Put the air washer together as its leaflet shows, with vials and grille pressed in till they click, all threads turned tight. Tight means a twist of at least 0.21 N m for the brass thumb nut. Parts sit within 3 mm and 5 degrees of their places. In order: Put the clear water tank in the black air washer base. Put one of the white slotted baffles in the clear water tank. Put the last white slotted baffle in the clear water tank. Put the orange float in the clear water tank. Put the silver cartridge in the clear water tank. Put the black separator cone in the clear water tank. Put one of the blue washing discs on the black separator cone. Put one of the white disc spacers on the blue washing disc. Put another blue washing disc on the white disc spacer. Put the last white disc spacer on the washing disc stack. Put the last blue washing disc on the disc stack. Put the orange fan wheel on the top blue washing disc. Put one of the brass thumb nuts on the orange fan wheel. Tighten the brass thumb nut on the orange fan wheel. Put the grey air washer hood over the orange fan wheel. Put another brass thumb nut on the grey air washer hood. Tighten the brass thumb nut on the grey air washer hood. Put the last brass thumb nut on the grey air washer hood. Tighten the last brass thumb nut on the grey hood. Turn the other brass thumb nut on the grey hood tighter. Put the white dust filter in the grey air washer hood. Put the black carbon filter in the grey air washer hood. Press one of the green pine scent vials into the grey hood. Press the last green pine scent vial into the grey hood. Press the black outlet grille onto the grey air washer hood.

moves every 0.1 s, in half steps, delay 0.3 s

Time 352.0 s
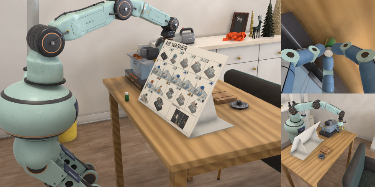C519 R531608666486599499574510434012t500487647i513507647m488507647e475519615

Rt500521487i474486480m526485480
Rt500520488m525486481
R501494502i476487482
R503482500t500519489
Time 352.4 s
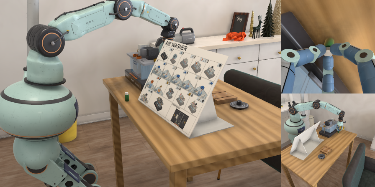C519 R531608666486599499574510434008t500488646i511506646m490505646e475519615

R506460501501496502500m524485482
R510434500503490500500
R510414500504470499500
R504398499507440500500
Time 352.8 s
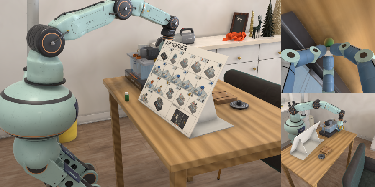C519 R532604666486599499575510434007t500488645i511505646m491506646e475518614

R497394500511420502500
R495396496511414502500
R490402493511412502500
R479412488510412500500
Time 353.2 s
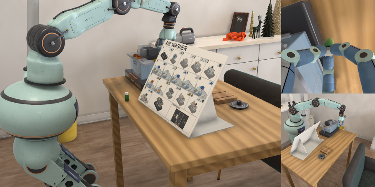C519 R533586666487599500591512461007t500488645i511505646m491506646e474513613

R468420484509412498500
R458430477506412495500
R446442470506412491500
R435454466503412490500
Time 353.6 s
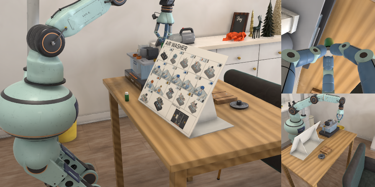C519 R530565664487599499596512527007t500488645i511505646m491506646e471503611

R422466458499412488500i475488482m523485482
R414480454496414485500
R406496450494412485500
R406514450489414486500
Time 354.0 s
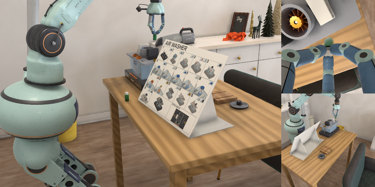C519 R515553656497600496553504585007t500488645i511505646m491506646e454476600

R422538458488430491500
R443560470492450499500
R468562484495472504500
R487546492497488502500
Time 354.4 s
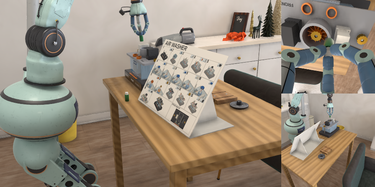C519 R498554647511599494500506600007t500488645i511506646m491506646e441463590

R496526498
R500512500
hold
R500500500
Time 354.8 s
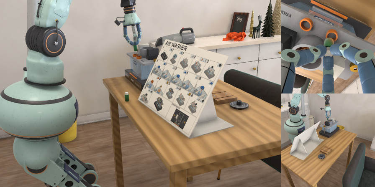C519 R492566644511599492481510598007t500488645i511506646m491506646e438461588

Rm523484482
hold
hold
R502500499502500503500
R502504499503500508500
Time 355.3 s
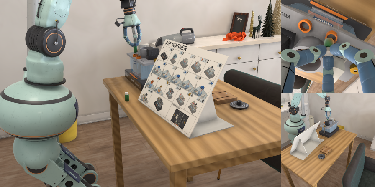C519 R492567644511599492481510598007t500488645i511506646m491506646e438461589

R502506499504500512500
R502506499505500514500
R502506499504500509500
R500510500
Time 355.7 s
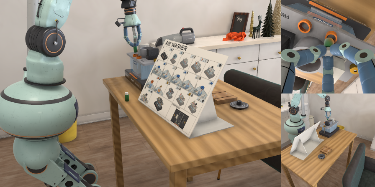C519 R492567644509599494481508598007t500488645i511506646m491505646e439461589

R500512500501500502500
R500512500
R500510500
R500510500
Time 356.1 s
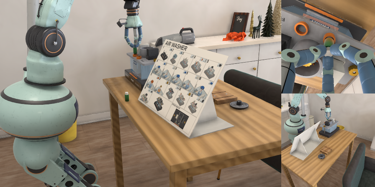C519 R492568644502600496481504598007t500488645i511506646m491505646e441462589

R500510500
R500510500i474488481m522484483
R500508500
R500500500
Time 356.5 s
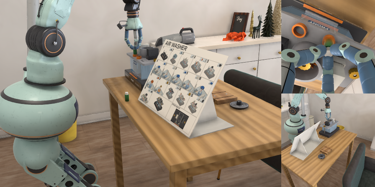C519 R492571644502600497481503598007t500488645i511506646m491505646e442463590

hold
hold
hold
hold
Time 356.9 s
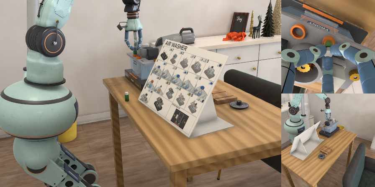C519 R492572644502600497481503598007t500488645i511506646m490505646e442463590

hold
R500502500
R500508500
R500514500
R500520500
R500522500i475487482m523485483
R500522500i476487483m525487482
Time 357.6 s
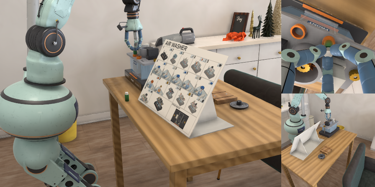C519 R492572644502600497481503598007t500488645i511506645m490505646e442463590

hold
R500514500
R500508500
R500502500
R500496500
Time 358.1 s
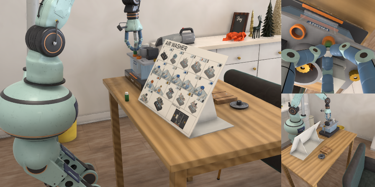C519 R492572644502600497481503598007t500488645i511506645m490505646e442464590

hold
hold
Rt500515492i481490487m519489487
Rt500505497i493496496m507496496
Rt500499500i501501500m499500500
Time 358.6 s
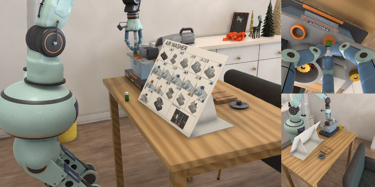C519 R492572644502600497481503598007t500488645i511506646m491505646e442463590

Rt500497500i502502500m497501500
R500498500t500496500i503502500m497502500
hold
Rm497502500
Rt500499500i502501500m497502500
Rt500498500
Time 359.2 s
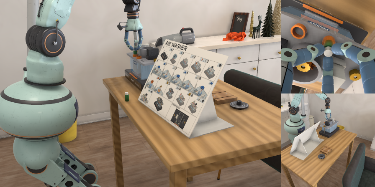C519 R492572644502600497481503598015t500484646i514508646m487507646e442463590

Ri501501500
R500498500t500499501
R500488500
R499474498
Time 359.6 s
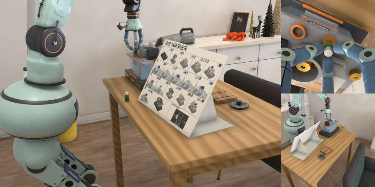C519 R492572644502600497481503598020t500482646i516509646m485509646e442463590

R497464482500506500500
R494466465500514500500
R490494436500522500500
R486530414500524500500t500499500
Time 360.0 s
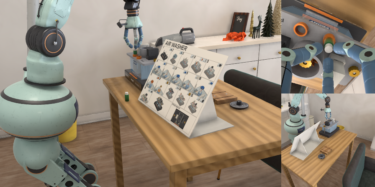C519 R492568644502600497481503598021t500482647i516509646m484509646e441462589

R486546401503526500500
R485548399503524500500
R483548400500524500500
R483546403500526500500
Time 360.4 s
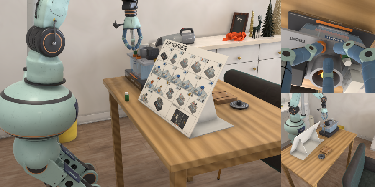C519 R489569628501600497497503600021t500481647i516509646m484509646e437458581

R485548402501526502500
R485546402501524502500
R485548402500524500500
R486546404500524500500
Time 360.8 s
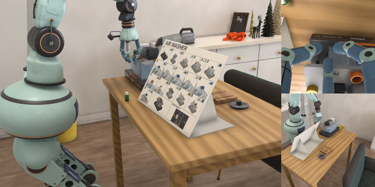C519 R485581604501600500519500598021t500481647i516509646m484509646e434455572

R486546411500524500500
R488544424498522501500
R491538452498516501500
R496530478497510500500
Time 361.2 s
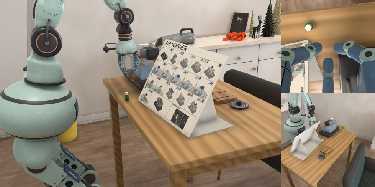C519 R482590585500600501534499594021t500481647i516509646m484509646e435455569

R500516493
hold
R500500500500500500500
hold
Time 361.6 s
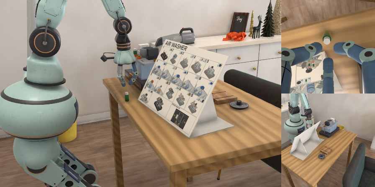C519 R481597576500600500544500590021t500481647i516509646m484509646e441457568

hold
R500512500t500496500i504502500m496502500
R499524498
R499534498t500497500
R502540499
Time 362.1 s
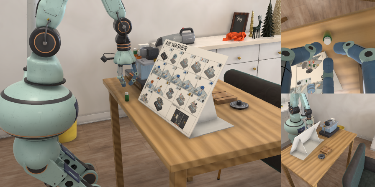C519 R481598576500600500544500590022t500481647i516509646m484509646e441457568

R502538499
R500528500
hold
hold
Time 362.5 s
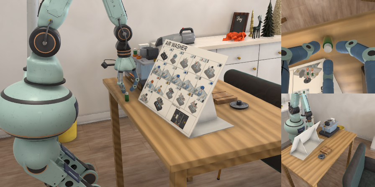C519 R481605576500600500544500590029t500477647i520511646m480511646e448461570

R500500500
hold
Rt500505500i496498500m503498500
hold
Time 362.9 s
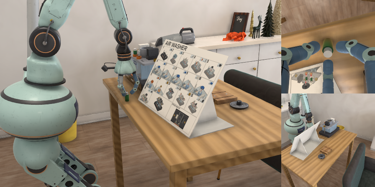C519 R481608576500600500544500590030t500477647i520511646m480511646e452463571

Rt500505500m503498500
Rt500505500i496498500m504498500
Rt500505500i496498500
Rt500505500i496498500m504498500
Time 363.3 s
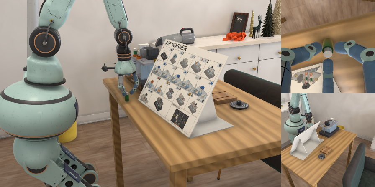C519 R481608576500600500544500590022t500482647i517509646m483510646e452463571

Rt500505500i496498500m504498500
Rt500505500i496498500m504498500
Rt500501500i498499500m499500500
Rt500508496i490494495m509494495
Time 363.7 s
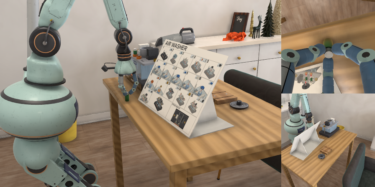C519 R481608576500600500544500590013t500487647i513507646m486508646e452463571

Rt500515491i481489487m519489487
Rt500521487i475485481m526485481
Rm525486482
R500494500t500519488i476487482
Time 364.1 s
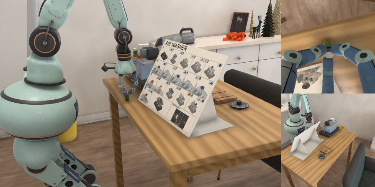C519 R481608576500600500544500590008t500490646i511506646m488507646e452463571

R500484500
R500472500
R500464500
R499470498
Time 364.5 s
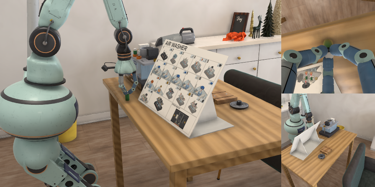C519 R481607576500600500544500590007t500491646i511505646m488507646e451463571

R500482500
R500492500
hold
R500500500
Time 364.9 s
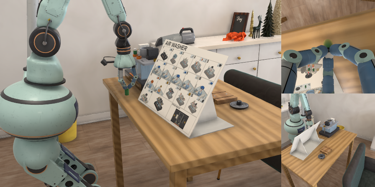C519 R481601576500600500544500590007t500491646i511505646m488507646e445459569

hold
hold
Rt500518489i475488482 B500500501
B500499502
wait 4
